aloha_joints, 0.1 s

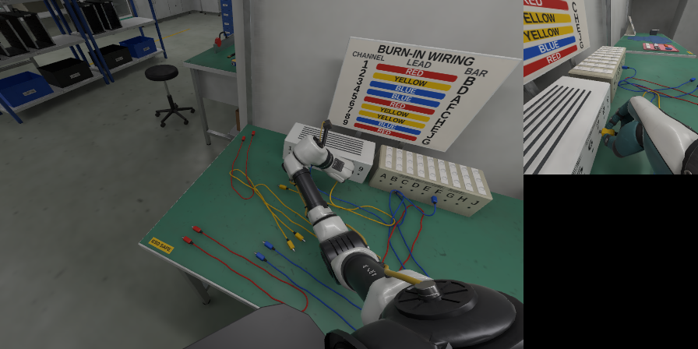R joints 28 21 73 -31 -103 138, 464 -546 875, 35 -46 -81, -80 -61 0, 0, tips 13 36 123, 17 57 125, 7 45 63, -10 44 55, -22 42 51. Torso joints 334. Base. Head -25 44. Camera 86 -38 1435, 62 -30 -72, -42 -91 2
[0.492, 0.367, 1.268, -0.546, -1.792, 2.416, 0.00, 0.013, 0.036, 0.123, 0.017, 0.057, 0.125, 0.007, 0.045, 0.063, -0.010, 0.044, 0.055, -0.022, 0.042, 0.051, 0.334, 0.000, 0.000, 0.000, -0.437, 0.769]

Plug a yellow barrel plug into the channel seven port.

[0.531, 0.360, 1.204, -0.556, -1.791, 2.455, 0.00, 0.019, 0.062, 0.112, 0.021, 0.029, 0.111, 0.007, 0.045, 0.063, -0.010, 0.043, 0.056, -0.021, 0.042, 0.051, 0.334, 0.000, 0.000, 0.000, -0.435, 0.769]
